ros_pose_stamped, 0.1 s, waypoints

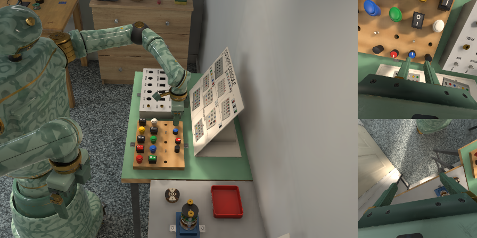R 425 -309 259, 0 0 -100, 0 100 0, 110. L 546 248 66, -1 1 -100, -27 96 1, 35. Base. Camera 763 -707 969, -15 72 -68, 96 26 5
right_pose: {position: {x: 0.4246, y: -0.3085, z: 0.2593}, orientation: {x: 0.000, y: -1.000, z: 0.000, w: 0.000}}
right_gripper: {position: 0.1100}
left_pose: {position: {x: 0.5461, y: 0.2483, z: 0.0655}, orientation: {x: 0.138, y: -0.990, z: -0.007, w: 0.003}}
left_gripper: {position: 0.0346}
base: {forward: 0.0000, left: 0.0000, turn_left: 0.000}

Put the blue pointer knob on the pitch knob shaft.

right_pose: {position: {x: 0.4249, y: -0.3085, z: 0.2594}, orientation: {x: 0.000, y: -1.000, z: 0.000, w: 0.000}}
left_pose: {position: {x: 0.5501, y: 0.2329, z: 0.0382}, orientation: {x: 0.140, y: -0.990, z: -0.007, w: 0.003}}
base: {forward: 0.0000, left: -0.0005, turn_left: 0.000}
